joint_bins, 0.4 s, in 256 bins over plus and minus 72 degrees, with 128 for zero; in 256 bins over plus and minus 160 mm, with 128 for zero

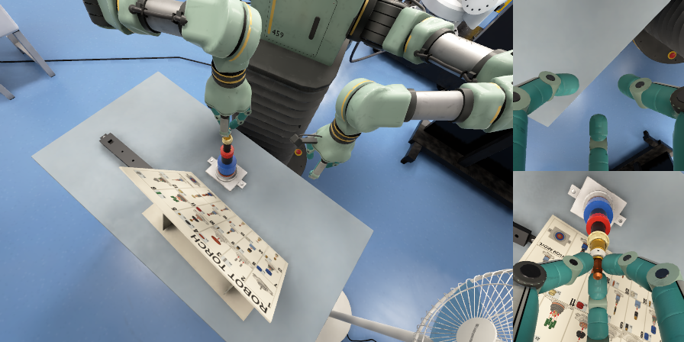R joints 99 19 -78 102 -124 128 144, 443 -37 273, 0 0 -100, 24 97 0, 9, tips 0 -14 146, 10 7 146, -11 5 146. L joints 118 45 -115 125 -103 90 -76, 396 203 199, -1 0 -100, -56 -83 1, 41, tips 0 28 146, 25 -14 146, -25 -14 146. Torso joints 319. Base. Camera 746 103 744, -43 -6 -90, -39 91 12

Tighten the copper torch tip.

135 129 118 128 140 115 51 26 128 128 128 130 129 128 127 128 128 128 128 128 128 128 128 128 74 128 128 128 128 128 128 128 128 128 128 128 128 128
